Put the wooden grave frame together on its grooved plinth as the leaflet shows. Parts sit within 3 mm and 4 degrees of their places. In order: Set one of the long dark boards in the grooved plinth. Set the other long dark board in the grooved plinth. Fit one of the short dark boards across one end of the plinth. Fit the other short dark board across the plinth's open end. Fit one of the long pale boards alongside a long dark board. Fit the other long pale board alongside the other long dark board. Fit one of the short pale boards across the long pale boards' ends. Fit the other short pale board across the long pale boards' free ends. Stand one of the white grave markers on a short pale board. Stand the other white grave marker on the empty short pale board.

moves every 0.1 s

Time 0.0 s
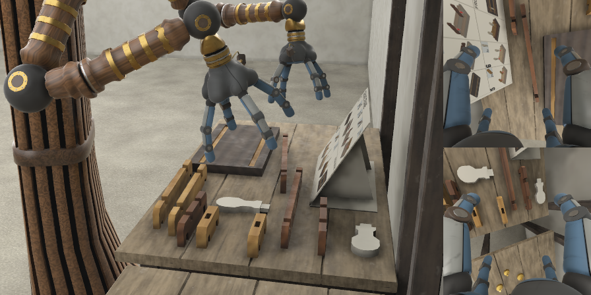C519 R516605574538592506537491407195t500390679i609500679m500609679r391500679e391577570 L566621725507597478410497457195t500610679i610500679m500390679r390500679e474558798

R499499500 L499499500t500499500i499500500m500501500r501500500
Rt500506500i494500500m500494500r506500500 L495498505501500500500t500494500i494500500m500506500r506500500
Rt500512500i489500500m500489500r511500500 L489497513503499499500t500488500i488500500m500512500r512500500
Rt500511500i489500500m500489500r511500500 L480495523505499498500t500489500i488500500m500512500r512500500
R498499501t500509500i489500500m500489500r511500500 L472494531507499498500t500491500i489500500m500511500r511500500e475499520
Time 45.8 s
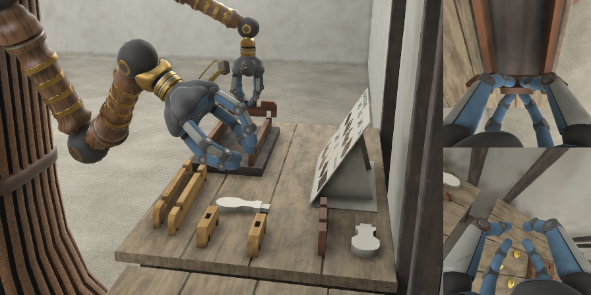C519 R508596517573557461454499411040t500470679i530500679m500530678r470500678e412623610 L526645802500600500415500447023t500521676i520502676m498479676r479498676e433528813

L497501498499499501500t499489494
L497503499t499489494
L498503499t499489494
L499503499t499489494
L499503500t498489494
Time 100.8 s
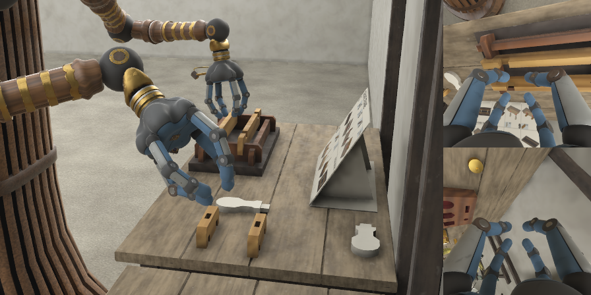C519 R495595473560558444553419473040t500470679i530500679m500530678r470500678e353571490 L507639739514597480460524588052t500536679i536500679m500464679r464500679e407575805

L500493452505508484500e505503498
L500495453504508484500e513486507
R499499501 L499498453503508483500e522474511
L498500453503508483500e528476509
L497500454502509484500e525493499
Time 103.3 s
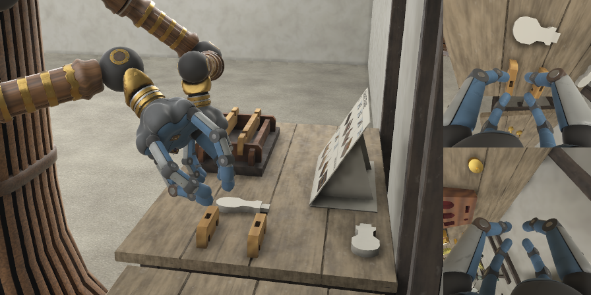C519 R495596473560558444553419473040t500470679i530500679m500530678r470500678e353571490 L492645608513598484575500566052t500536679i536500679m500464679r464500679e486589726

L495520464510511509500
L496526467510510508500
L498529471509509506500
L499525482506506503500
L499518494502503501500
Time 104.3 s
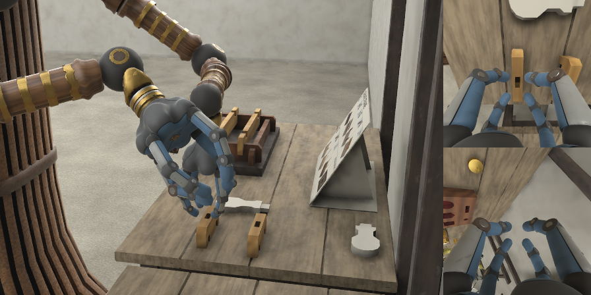C519 R495595473560558444553419473040t500470679i530500679m500530678r470500678e352571490 L490661593500600500585500553052t500536679i536500679m500464679r464500679e490586698

hold
L499499502
L499499503
hold
hold
hold
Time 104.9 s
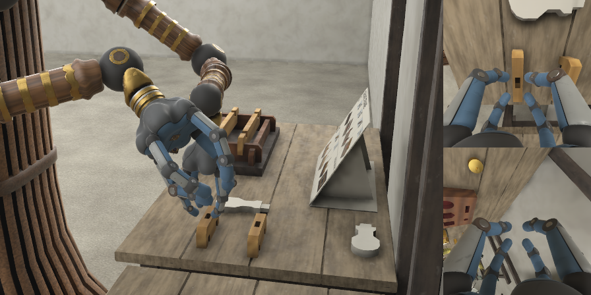C519 R495595473560558444553419473040t500470679i530500679m500530678r470500678e352571490 L490661594500600500585500553052t500536679i536500679m500464679r464500679e490586698

L500507501
L501514501
L501516501
L500513501t500498500i498500500m500503500r503500500
L499507502t500492500i492500500m500508500r508500500
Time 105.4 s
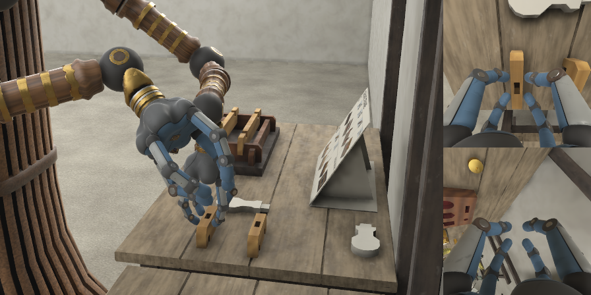C519 R495596473560558444553419473040t500470679i530500679m500530678r470500678e352571490 L491668594500600500585500553052t500535679i536500679m500464679r464500679e488589698

L499503502t500489500i489500500m500512500r512500500
Lt500489500i488500500m500512500r512500500
Lt500499499i497500498m500503498r503500498
Lt500495495i490502493m499510493r509499493
Lt500491493i485503490m498516489r515498490
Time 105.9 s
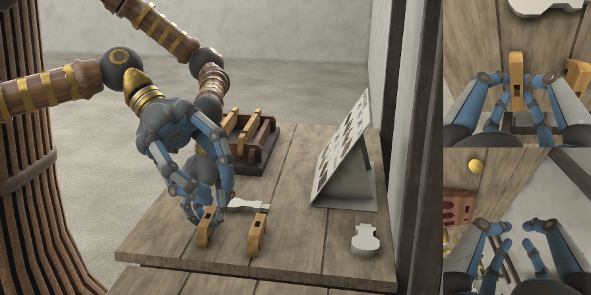C519 R495595473560558444553419473040t500470679i530500679m500530678r470500678e352571490 L491669594500600500585500553037t500528678i529498678m501472679r472501679e487589698

L500497501t500493496i489503494m498511494r511497494
L500489504500499500500t500492496i489504495m497510495r511496495e504494501
L501480509500497500500t500491496i487505494m496511495r512495494e506492507
L503476523500492500500t500490495i485506493m495513494r515495493e503497521
L505476538500487500500e499501534
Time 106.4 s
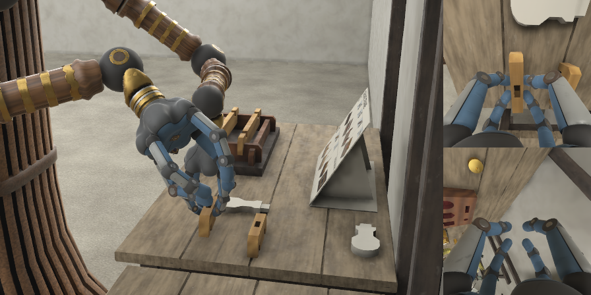C519 R495596473560558444553419473040t500470679i530500679m500530678r470500678e352571490 L492662598500600500581500558034t500527677i527498677m502474677r473502677e489587703

L507477547500484500500t500490495i486507493r514494493e496503542
L507479550500483501500m494513493e493504543
L507481551500483501500e490504543
L508482551501484500500i486508493r514493493e489502542
L508483551501485500500e487501541
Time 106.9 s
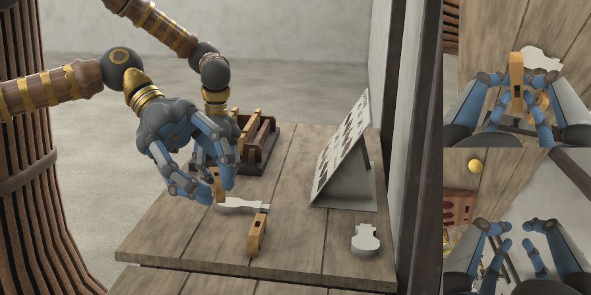C519 R495595473560557444553419473040t500470679i530500679m500530678r470500678e352571490 L497651625501600499559500581034t500527677i527498677m502474676r474502677e485590729

L507485552501487501500i486509493m493513494e487497542
L507486553501488501500e494483545
L508487554501488501500i486510493r514492493e494480545
L509488554501489501500e486487543
L508488553501490501500e480492540
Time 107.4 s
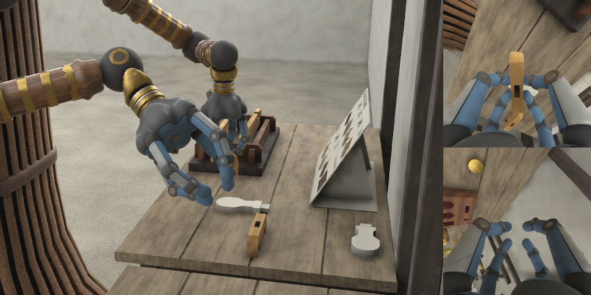C519 R495596473560558444553419473040t500470679i530500679m500530678r470500678e352571490 L502643654500600499539500592034t500527677i527499677m502474677r474502677e478584755

L507488553501490500500t500489494i486511492m491513493r514492493e477493538
L507489553501490500500e476493537
L508490553500490500500e480481539
L508490553500490501500i486512493r514491493e483471540
L508490554501491501500e480476536
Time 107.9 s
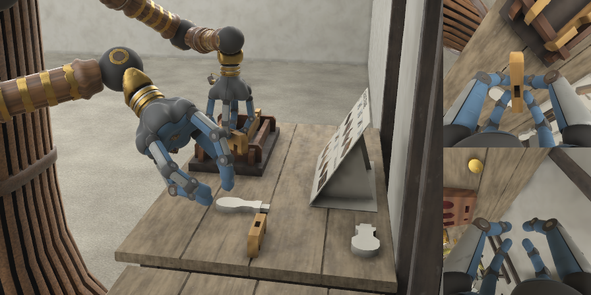C519 R495595473560557444553419473040t500470679i530500679m500530678r470500678e352571491 L507637683500600499520501598034t500527677i527499677m502474677r474502677e465576778

L507490553501491500500e474486531
L506490553500491500500m490513494r514490493e470490528
L506490553500491500500e470490525
L507491553501490500500e473489522
L507492553501490500500
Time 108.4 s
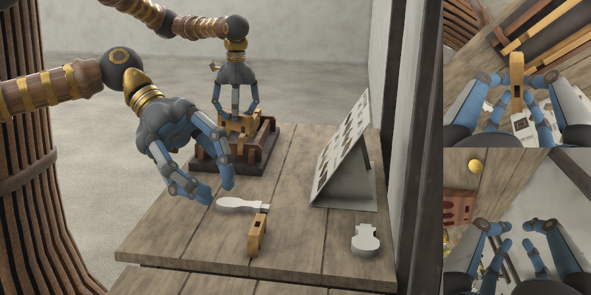C519 R495595473560557444553419474040t500470679i530500679m500530678r470500678e352571491 L512632712500600500502500600034t500527677i527499677m502474677r474502677e449569795

L506493553500491500500t501489494m489513493
L506493553500490500500
L506494554501490500500
L505496553501490500500
L505498553501489500500t501489494m488513493r514489492e480492510
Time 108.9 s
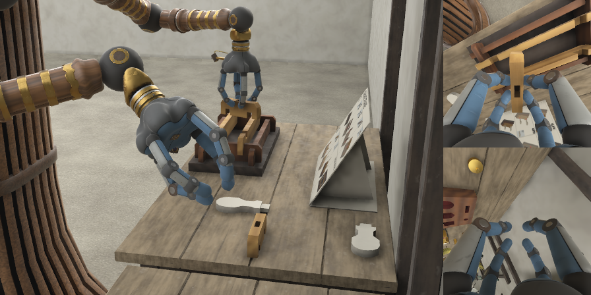C519 R495595473560557444553419474040t500470679i530500679m500530678r470500678e352571490 L516630739500600500485500599034t500527677i527499677m502474677r474502677e433565804

L505499553501488500500e482492509
L505501553500488500500e483495507
L504503553500488500500e484497505
L504504553501487499500e487497504
L504505552501487499500
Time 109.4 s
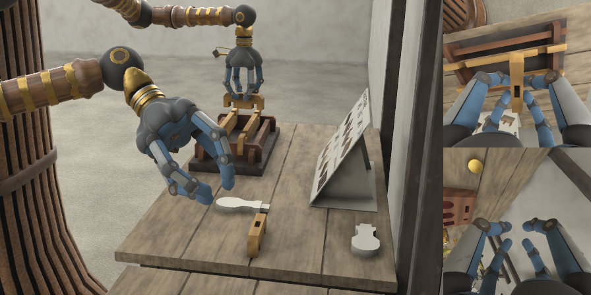C519 R495595473560557444553419474040t500470679i530500679m500530678r470500678e353571490 L521631771500600499460500592034t500527677i527499677m502474677r474501677e423562808

L503506547501489500500
L502507540501491500500t501489495r514488493
L501510525501493499500
L500511511
L499507503
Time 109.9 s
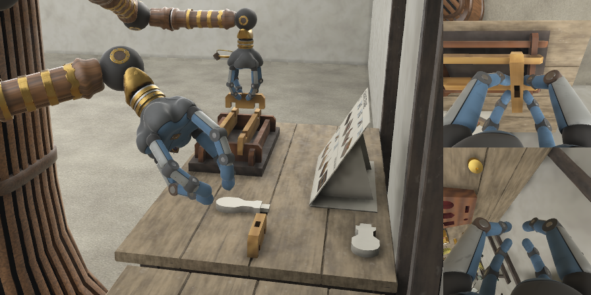C519 R495595474560557444553419474040t500470679i530500679m500530678r470500678e353571490 L523637790500600499447501585034t500527677i527499677m502474677r473501677e420564808

L499501500501500500500
hold
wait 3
L499498499
hold
hold
